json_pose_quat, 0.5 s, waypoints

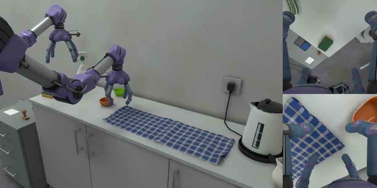R 709 -239 79, -1 0 -100, 100 -9 -1, 105, tips 0 -62 179, 62 0 179, 0 62 179, -62 0 179. L 753 194 274, 0 0 -100, -16 -99 0, 195, tips 0 110 179, 110 0 179, 0 -110 179, -110 0 179. Camera -331 -893 600, 84 41 -37, 44 -90 0
{"right": {"position": [0.709, -0.239, 0.079], "rotation": [0.004, -0.739, -0.673, 0.001], "gripper": 0.105, "thumb": [0.000, -0.062, 0.179], "index": [0.062, 0.000, 0.179], "middle": [0.000, 0.062, 0.179], "ring": [-0.062, 0.000, 0.179]}, "left": {"position": [0.753, 0.194, 0.274], "rotation": [0.002, -0.997, 0.080, 0.002], "gripper": 0.195, "thumb": [0.000, 0.110, 0.179], "index": [0.110, 0.000, 0.179], "middle": [0.000, -0.110, 0.179], "ring": [-0.110, 0.000, 0.179]}}

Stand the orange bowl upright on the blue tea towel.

{"right": {"position": [0.750, -0.128, 0.082], "rotation": [0.002, -0.722, -0.692, -0.001], "middle": [0.000, 0.063, 0.179], "ring": [-0.063, 0.000, 0.179]}, "left": {"rotation": [0.002, -0.997, 0.080, 0.001]}}
